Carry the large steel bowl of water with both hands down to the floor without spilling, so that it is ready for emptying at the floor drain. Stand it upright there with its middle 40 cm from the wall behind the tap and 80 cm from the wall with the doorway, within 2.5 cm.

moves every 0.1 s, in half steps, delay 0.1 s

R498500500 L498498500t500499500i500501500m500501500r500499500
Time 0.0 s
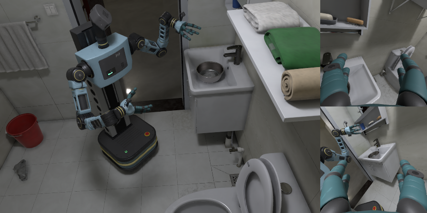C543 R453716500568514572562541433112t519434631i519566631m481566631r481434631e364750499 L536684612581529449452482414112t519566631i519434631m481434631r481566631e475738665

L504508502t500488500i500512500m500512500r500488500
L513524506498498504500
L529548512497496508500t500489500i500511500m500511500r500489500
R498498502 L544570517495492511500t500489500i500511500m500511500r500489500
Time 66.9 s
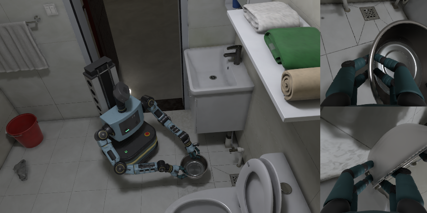C543 R508924504580560500540446574002t518494629i519512629m481507630r481494629e389879498 L535924541548579462463479410000t519507629i519495630m481493629r481507629e469895626

R500498504e489536537 L502502502
R501504504503498494500e496526532 L506508503
R505514507 L510516503500502500500
R511526509 L517528506
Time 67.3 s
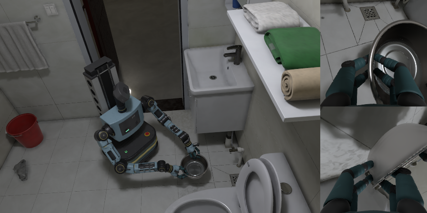C543 R509925504580560500540446574002t518494629i519512629m481507630r481494629e389884504 L536925541548579462463479410000t519507629i519495630m481493629r481507629e469895626

R515536512503500494500 L523538509500504500500
R520548515503500494500 L527550509
R522556517503502494500 L531558512500504502500
R522558517 L531560512500504500500
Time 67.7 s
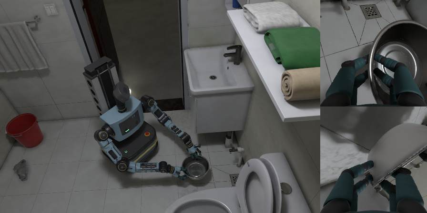C543 R512933506580560499541446573002t518494629i519512629m481507630r481494629e393884509 L540932542548579461461479410000t519507629i519495630m481493629r481507629e469895626

R520556517503500494500 L529558512500504500500
R518552514501500494500 L525554509
R514546514 L521550507
R511540511 L517544506502502500500t500482490i500527482m500525484
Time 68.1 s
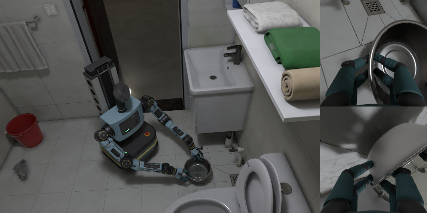C543 R515941508581559498542445572002t518494629i519512629m481507630r481494629e398883514 L544940544548578460459479411000t519507629i519495630m481493629r481507629e470895626

R509534511502498496500 L513538506t500482491i500526483m500524485r500475483
R505528511 L510532503500502502500t500481490i500528482m500526484r500473481
R503520506 L508526501500502502500m500526483
R500512504501498494500 L504520500t500481489
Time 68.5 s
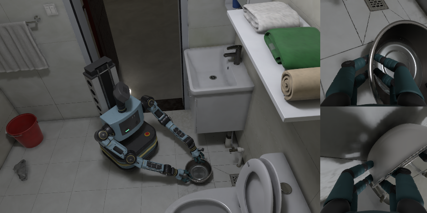C543 R517948509580559498543445572002t518494629i519512629m481507630r481494629e407877520 L546947545547578460458479411000t519507629i519495630m481493629r481507629e470895624

R498508502e516488518 L502514500i500528481
Re507498511
R496508503t500511495i500485495r500531477
hold
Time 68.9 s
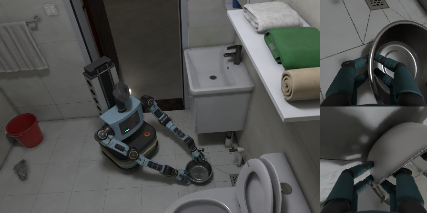C543 R517949509580560498543445571003t518495628i519514629m481508631r481495628e411874524 L546948545547578459458479412000t519507629i519495630m481494629r481507629e470895624

hold
R493506505499496494500
hold
hold
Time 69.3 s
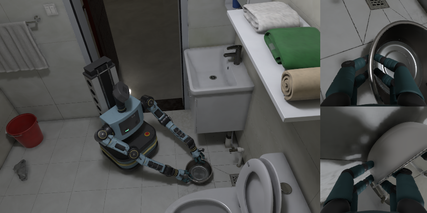C543 R518949509580560497544445571003t519495628i519514629m481508631r481495628e412873525 L546948545547578459458479412000t519507629i519495630m481494629r481507629e471895624

hold
hold
hold
hold
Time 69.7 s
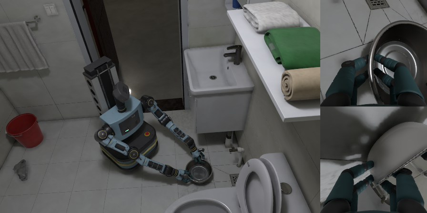C543 R518949509580560497544445571003t519495628i519514629m481508631r481495628e412873524 L546948545547578459458479412000t519507629i519495630m481494629r481507629e471895624

Rt500509496i500486495m500467475r500527481 Lt500483491i500526484m500523486r500475483
Rt500504498i500494498m500483490r500513493 Lt500492497i500512494m500511495r500488494
R494506503t500499500i500501500m500501500r500499500 Lt500501500i500499500m500499500r500501500
Rt500497500i500502500m500502500r500497500 Lt500503500i500497500m500497500r500502500
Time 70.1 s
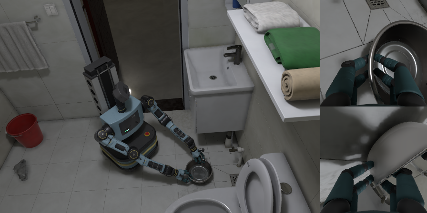C543 R518949509580560497544444571004t519495628i519515629m481509631r481495628e412873524 L546949545547579460458479412000t519508629i519494630m481493629r481507629e471895624

Rt500495501i500503500m500504500r500496500 Lt500504500i500496500m500496500r500504500
Rt500484502i500512501m500516500r500483501 Lt500514501i500484500m500486501r500514500
Rt500472503i500528501m500530499r500466501 Lt500528501i500472501m500473502r500530500
Rt500470502i500537499m500530500r500467502 Lt500532501i500469501m500469502r500532501
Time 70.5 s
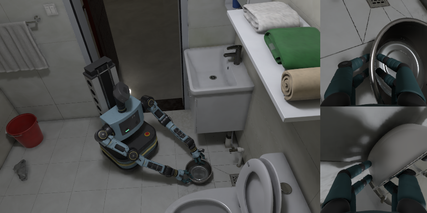C543 R517949509581558498542444571024t519484629i519524630m481518631r481485629e410875523 L546950545546579460458479412016t519517630i519485631m481485630r481516630e471895624

Rt500478501i500535497m500520500r500477501 Lt500521501r500523501
R498498502i500511499 Lr500511500
Ri500494501
Ri500487502 Li500497500
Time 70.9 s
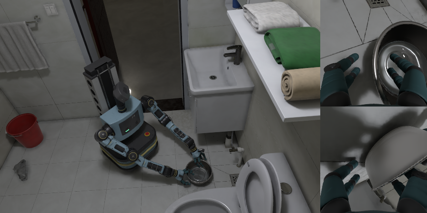C543 R517950509582558498541444572080t519458631i519554630m481542631r481458631e409876522 L546949545546579460458479412068t519543631i519459631m481458631r481542631e471895624

Ri500490501
hold
Ri500497500
L500496500e506496503
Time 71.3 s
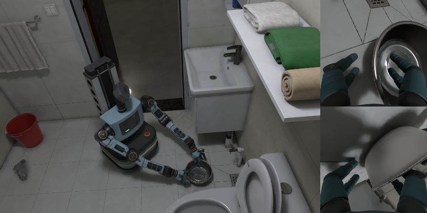C543 R517950509582558498541444572071t519457631i519544631m481542631r481457631e409876522 L546949545546579460458479412070t519543631i519457631m481458631r481543631e471895624

Re498500498
R500496502
R498496500
R498492500500498500500 L498492502498500498500
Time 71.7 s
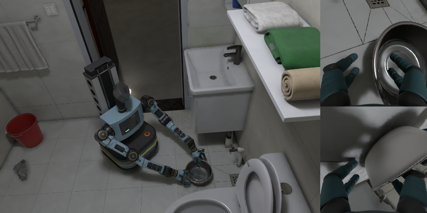C543 R517949509582558498541444572070t519457631i519543631m481542631r481457631e409876522 L546949545547579460458479412070t519543631i519457631m481458631r481543631e471894624

R496490500500494500500e485506476 L497484506497500496500
R492486501500488500500 L495472511495498493500
R490482501500482500500 L492460515493498491500
R488474501500476500500 L489446521490496487500
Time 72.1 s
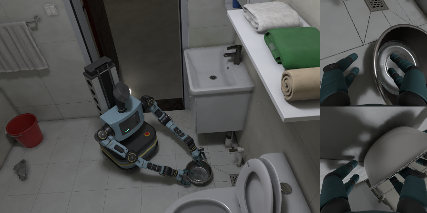C543 R516948509582558503537444574070t519457631i519543631m481542631r481457631e407877518 L546946546549576458458478412070t519543631i519457631m481458631r481543631e470895627

R486468500500472500500 L487434527486496484500
R482462500500466500500 L482422530488496484500
R480456498500460500500 L476410531490498487500e477500556
R478454497500456500500 L470406529e486496551
